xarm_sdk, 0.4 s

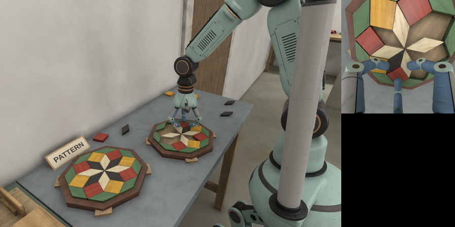R 337 119 43, -6 1 -100, 95 30 -5, 41, tips 0 -28 132, 25 14 132, -25 14 133. Base. Camera -164 699 525, 62 -61 -49, -69 -72 3
arm.set_servo_cartesian([336.6, 119.0, 43.2, -177.1, -1.5, 107.5])
arm.set_gripper_position(245)
arm.move_thumb(0.0, -28.5, 132.5)
arm.move_index(24.7, 14.4, 132.4)
arm.move_middle(-24.7, 13.9, 132.7)
base.move(0.0, 0.0, 0.0)

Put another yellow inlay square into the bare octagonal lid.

arm.set_servo_cartesian([336.2, 118.7, 49.2, -177.1, -1.5, 107.5])
arm.set_gripper_position(244)
arm.move_thumb(0.0, -28.8, 132.4)
arm.move_index(24.8, 14.6, 132.3)
arm.move_middle(-24.7, 14.1, 132.3)
base.move(0.0, 0.1, 0.0)
